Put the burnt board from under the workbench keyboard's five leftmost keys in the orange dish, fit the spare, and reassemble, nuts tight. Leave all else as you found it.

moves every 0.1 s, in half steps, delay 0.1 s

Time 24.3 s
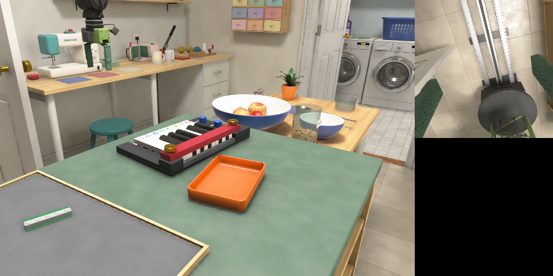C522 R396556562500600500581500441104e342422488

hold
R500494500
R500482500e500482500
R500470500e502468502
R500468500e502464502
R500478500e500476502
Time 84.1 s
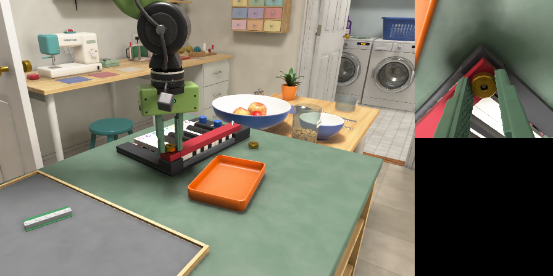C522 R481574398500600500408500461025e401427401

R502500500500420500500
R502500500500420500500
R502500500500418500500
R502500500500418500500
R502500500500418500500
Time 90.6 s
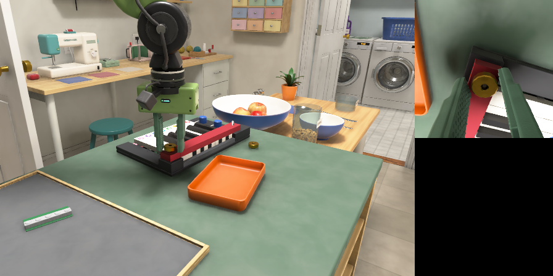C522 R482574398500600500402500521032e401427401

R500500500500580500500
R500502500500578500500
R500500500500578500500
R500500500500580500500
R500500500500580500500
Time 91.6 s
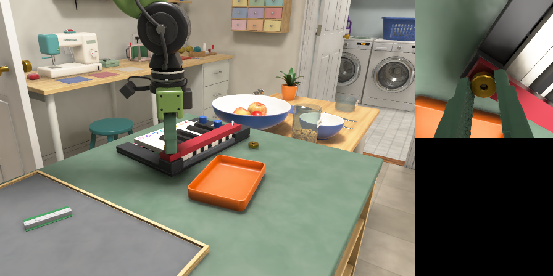C522 R482574398500600500485500599024e401427401

hold
R500500500500496500500
R500500500500468500500
R500500500500436500500
R500500500500422500500
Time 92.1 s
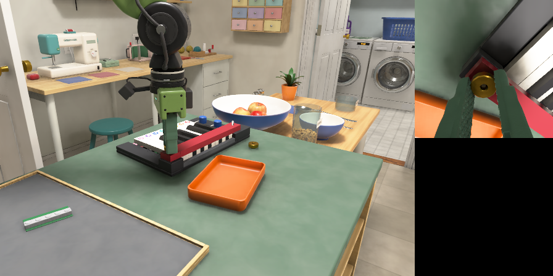C522 R482574398500600500468500595024e401427401

R500500500500420500500
R500500500500420500500
R500500500500418500500
R500500500500418500500
R500500500500418500500
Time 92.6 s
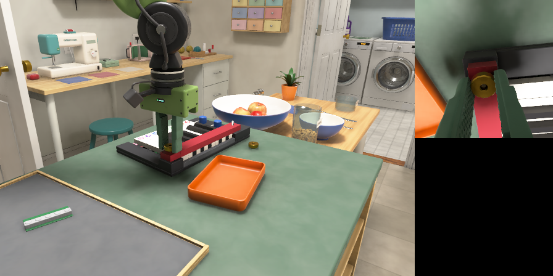C522 R481574398500600500411500545024e401427401

R500500500500418500500
R500500500500420500500
R500500500500420500500
R500500500500418500500
R502500500500418500500
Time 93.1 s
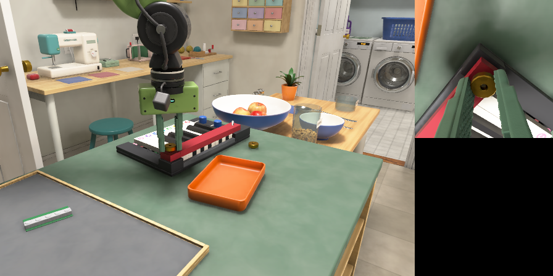C522 R481574398500600500405500470024e401427401

R502500500500418500500
R502500500500418500500
R502500500500420500500
R502500500500420500500
R502500500500418500500
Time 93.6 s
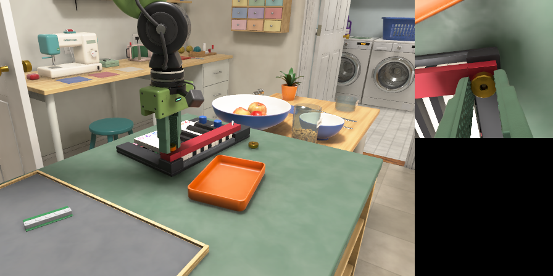C522 R481574398500600500453500412024e401427401

R502500500500418500500
R502500500500418500500
R502500500500418500500
R502500500500420500500
R502500500500420500500
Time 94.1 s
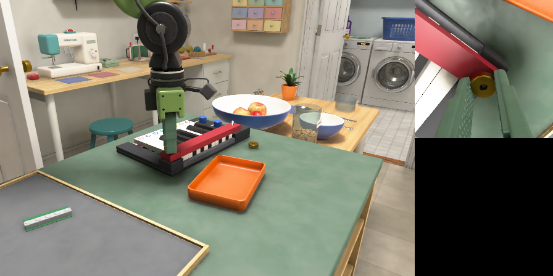C522 R481574398500600500529500404024e401427401

R502500500500418500500
R502500502500418500500
R502500502500418500500
R502500502500418500500
R502500500500420500500
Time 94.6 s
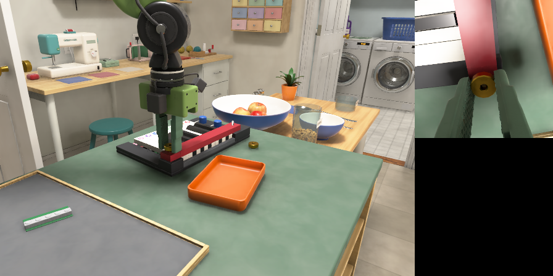C522 R481574398500600500588500453024e401427401

R502500502500420500500
R502500502500418500500
R502500502500418500500
R500500502500418500500
R500500502500418500500
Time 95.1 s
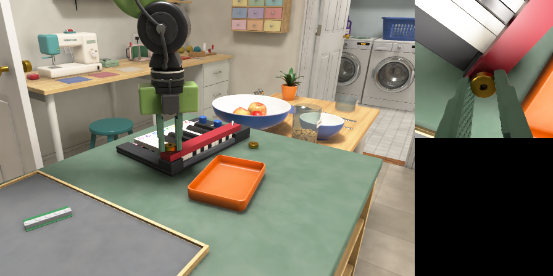C522 R481574398500600500596500528024e401427401

R500500502500420500500
R500500502500420500500
R500500502500418500500
R500500502500418500500
R500500502500426500500
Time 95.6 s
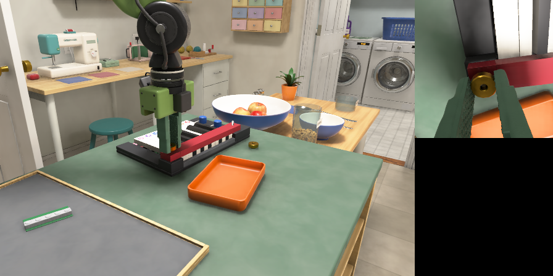C522 R482574398500600500549500587024e401427401

R500500502500456500500
hold
hold
R500500500500500500510
R500500500500500500508
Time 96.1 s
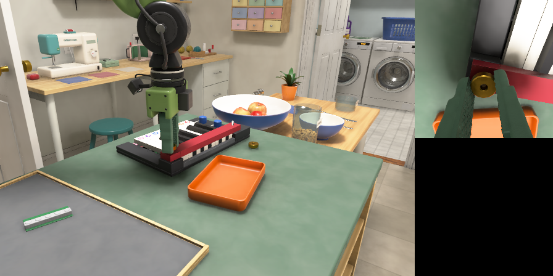C522 R482574398500600500523500597024e401427401

hold
hold
R500500500500502500500
R500500500500522500500
R500500500500556500500
R500500500500576500500
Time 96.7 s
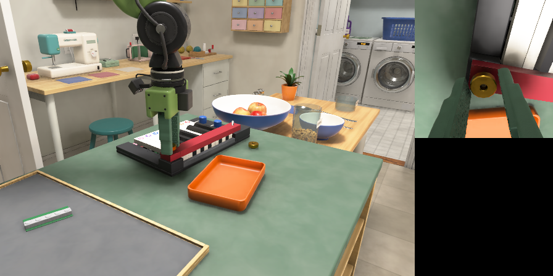C522 R482574398500600500530500596032e401427401

R500500500500580500500
R500500500500582500500
R500500500500582500500
R500500500500580500500
R500500500500580500500
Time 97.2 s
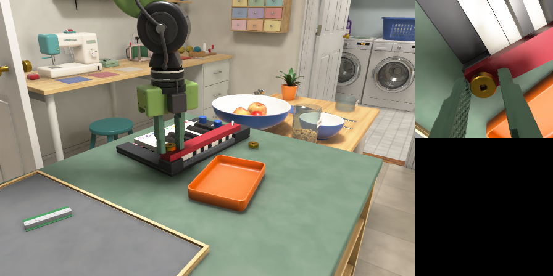C522 R482574398500600500587500549032e401427401

R500500500500582500500
R500500500500582500500
R500500500500582500500
R500500500500580500500
R500500500500580500500
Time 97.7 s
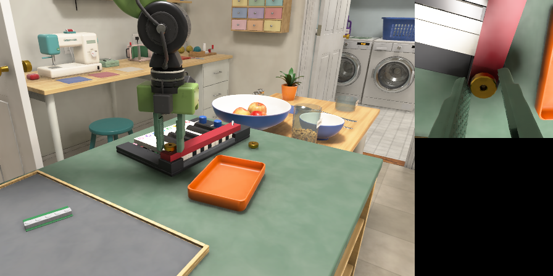C522 R482574398500600500596500474032e401427401

R500500500500582500500
R500500500500582500500
R500500500500580500500
R500500500500580500500
R500500500500582500500
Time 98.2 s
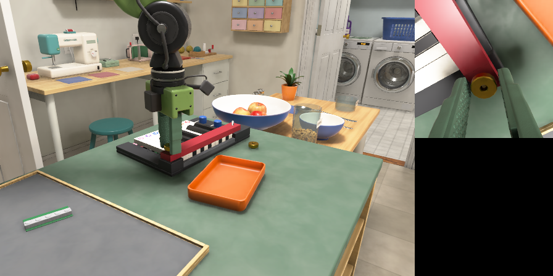C522 R482574398500600499550500414032e401427401

R500500500500582500500
R500500500500580500500
R500500500500580500500
R500500500500582500500
R500500500500582500500
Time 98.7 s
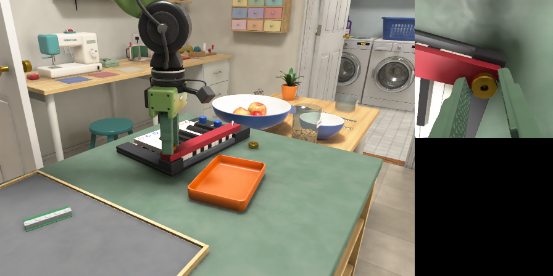C522 R482574398500600500475500403032e401427401

R500500500500582500500
R500500500500582500500
R500500500500580500500
R500500500500580498500
R500500500500582498500
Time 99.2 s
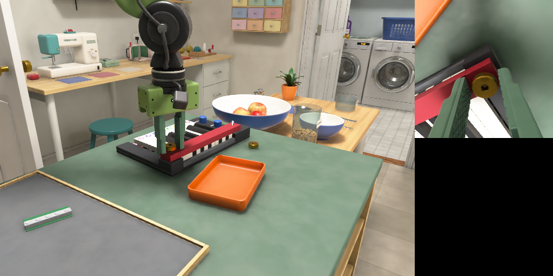C522 R482574398499600500414499449032e402427401

R500500500500582500500
R500500500500580500500
R500500500500580500500
R500500500500582500500
R500500500500582500500
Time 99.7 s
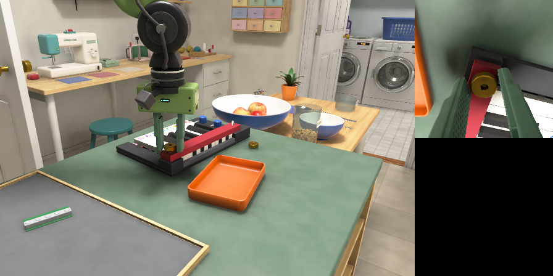C522 R481574398500600500403500523032e401427401

R500500500500580500500
R500500500500580500500
R500500500500582500500
R500500500500582500500
R500500500500578500483
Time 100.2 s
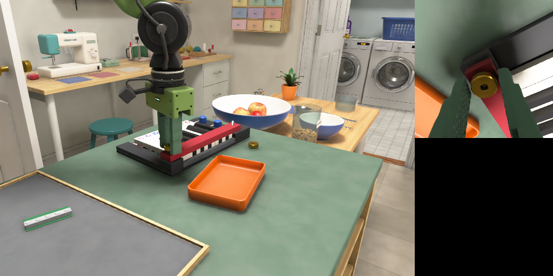C522 R482574398500600500447500585032e401427401

R500500500500552500500
R500498500500520500500
R500498500500504500500
hold
hold
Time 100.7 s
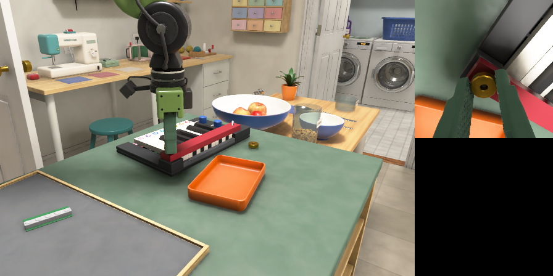C522 R482574398500600500484500599025e401427401

R500498500500498500500
R500498500500472500500
R500498500500438500500
R500498500500422500500
R500498500500420500500
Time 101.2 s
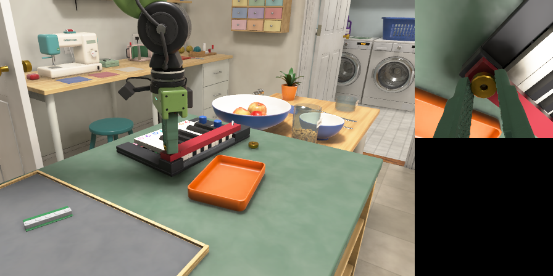C522 R482574398500600500462500593025e401427401

R500498500500420500500
R500498500500418500500
R500498500500418500500
R500498500500418500500
R500498500500418500500
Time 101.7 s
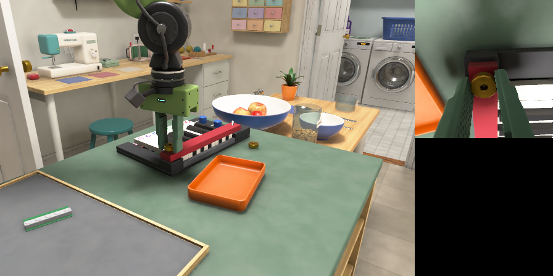C522 R481574398500600500408500540025e401427401

R500498500500420500500
R500498500500420500500
R500498500500418500500
R502498500500418500500
R502498500500418500500
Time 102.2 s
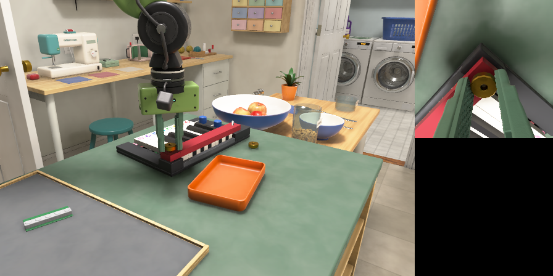C522 R481574398500600500407500464025e401427401

R502498500500418500500
R502498500500420500500
R502498500500420500500
R502498500500418500500
R502498500500418500500
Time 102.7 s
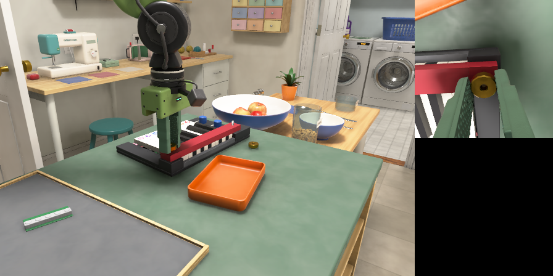C522 R481574398500600500459500409025e401427401

R502498500500418500500
R502498500500418500500
R502498500500420500500
R502498500500420500500
R502498502500418500500
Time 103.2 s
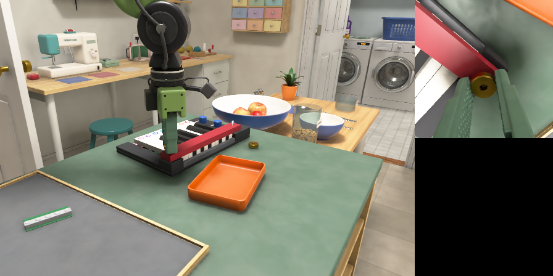C522 R481574398500600500535500406025e401427401

R502498502500418500500
R502498502500418500500
R502498500500418500500
R502498502500420500500
R500498502500420500500
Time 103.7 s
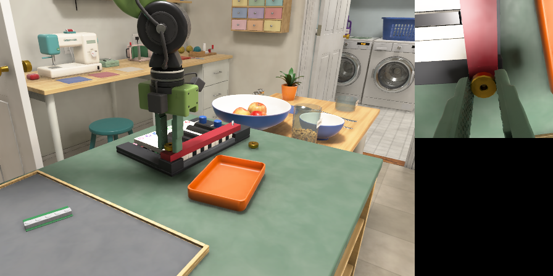C522 R481574398500600500591500458025e401427401

R500498502500418500500
R500498502500418500500
R500498502500418500500
R500498502500418500500
R500498502500420500500
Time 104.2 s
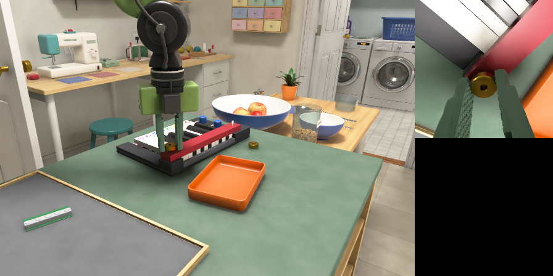C522 R482574398500600500594500534025e401427401

R500498502500420500500
R500498502500418500500
R500498502500418500500
R500498502500424500500
R500498502500454500500
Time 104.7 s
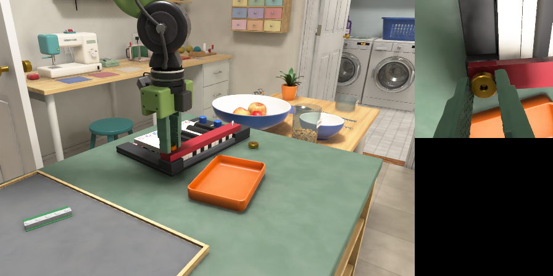C522 R482574398500600500543500590025e401427401

R500498502500484500500
hold
hold
R500498500500502500510
R500498500500502500507
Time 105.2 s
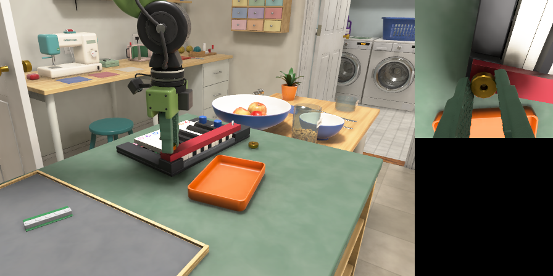C522 R482574398500600500523500597025e401427401

hold
R500500500500500500500
R500502500500506500500
R500500500500534500500
R500500500500564500500
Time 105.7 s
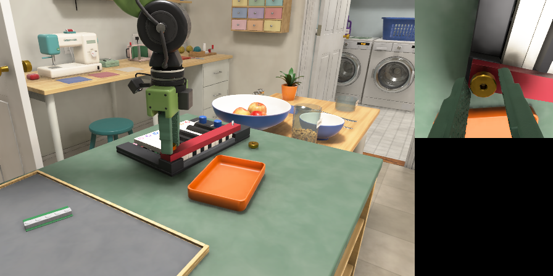C522 R482573398500600500525500597032e401427401

R500500500500576500500
R500500500500578500500
R500500500500580500500
R500500500500580500500
R500500500500580500500
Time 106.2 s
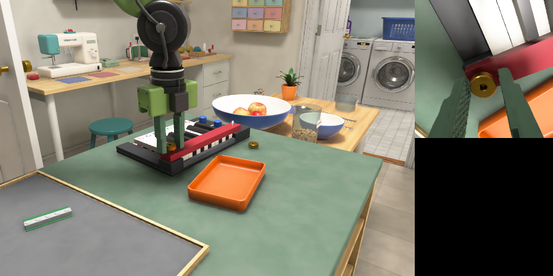C522 R482573398500600500581500559032e401427401

R500500500500580500500
R500500500500578500500
R500500500500578500500
R498500500500580500500
R500500500500580500500
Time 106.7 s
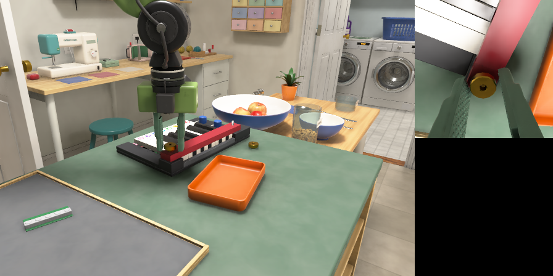C522 R482573398500600500599500487032e401427401

R500500500500578500500
R500500500500578500500
R500500500500580500500
R500500500500580500500
R500500500500578500500
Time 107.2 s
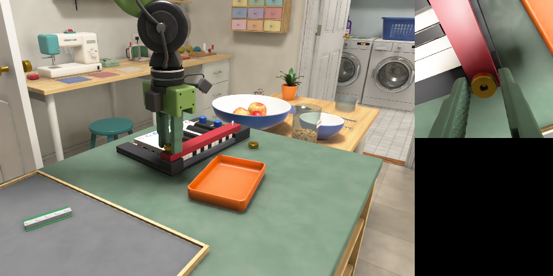C522 R482573398500600499563500422032e401427401

R500500500500578500500
R500500500502580500500
R500500500502580500500
R500500500500578500500
R500500500500578500500
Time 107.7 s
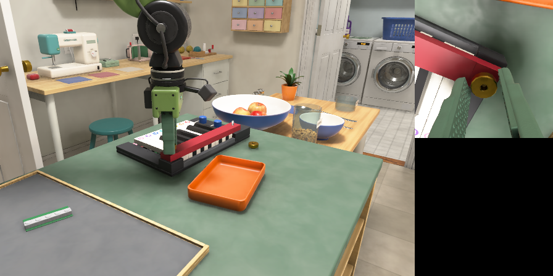C522 R481573398500600500492500400032e401427401

R500500500500580500500
R500500500500580500500
R500500502500578500500
R500500500500578500500
R500500500500580500500
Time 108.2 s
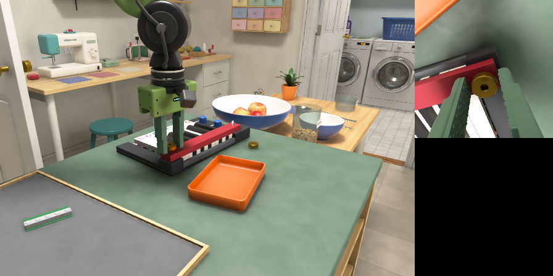C522 R482573398500600500426500433032e401427401

R500500500500580500500
R500500500500580500500
R500500500500578500500
R500500500500578500500
R500500500500580500500
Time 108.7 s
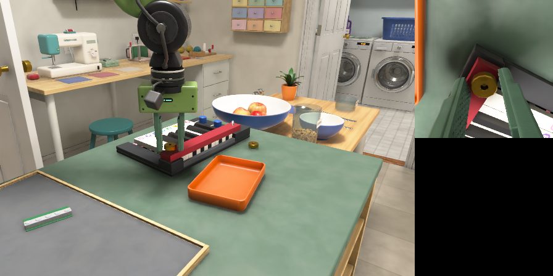C522 R482573398500600500400500503032e401427401

R500500500500580500500
R500500500500564500483
R500500500500532500500
hold
hold
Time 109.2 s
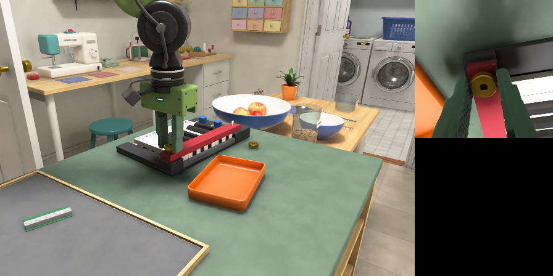C522 R482573398500600500419500559025e401427401

hold
hold
R500500500500484500500
R500500500500452500500
R500500500500430500500
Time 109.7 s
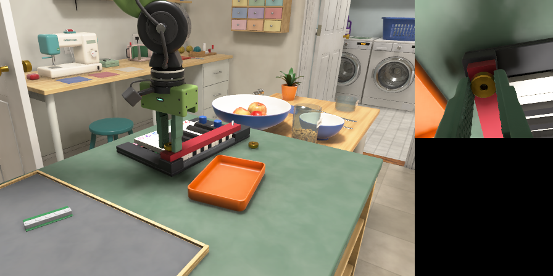C522 R482573398500600500416500555024e401427401

R500498500500422500500
R500498500500420500500
R500498500500420500500
R500498500500422500500
R500498500500422500500
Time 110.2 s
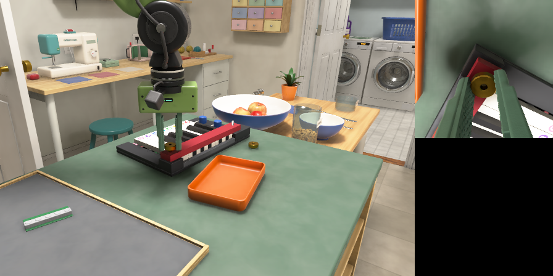C522 R481573398500600500401500486024e401427401

R502498500500420500500
R502498500500420500500
R502498500500420500500
R502498500500422500500
R502498500500422500500
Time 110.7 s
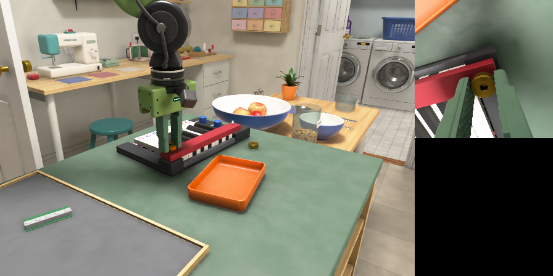C522 R481573398500600500438500421024e401427401

R502498500500420500500
R502498500500420500500
R502498500500420500500
R502498500500422500500
R502498500500422500500
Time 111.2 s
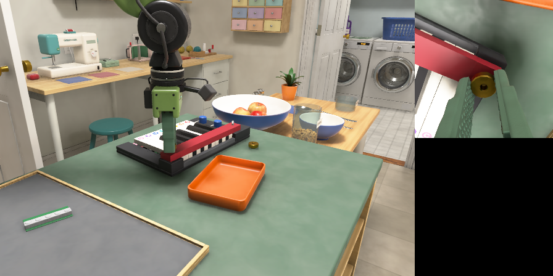C522 R481573398500600500509500400024e401427401

R502498500500420500500
R502498502500420500500
R502498502500420500500
R502498502500420500500
R502498500500422500500
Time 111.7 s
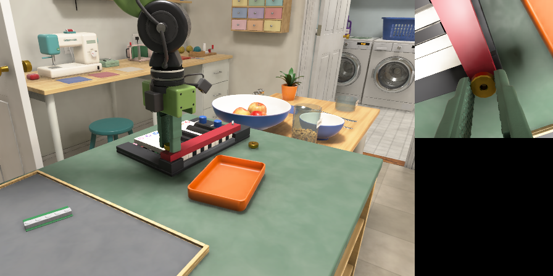C522 R481573398500600500575500434024e401427401

R502498502500422500500
R500498502500420500500
R500496502500420500500
R500496502500420500500
R500496502500420500500
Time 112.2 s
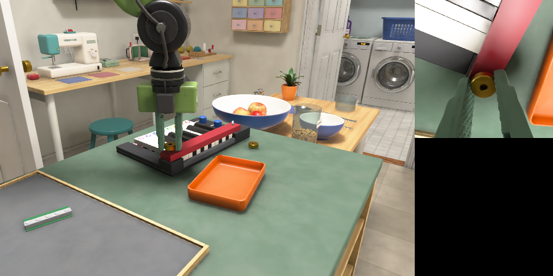C522 R481573398500600500600500504024e401427401

R500496502500422500500
R500496502500422500500
R500496502500420500500
R500496502500420500500
R500500502500422500500
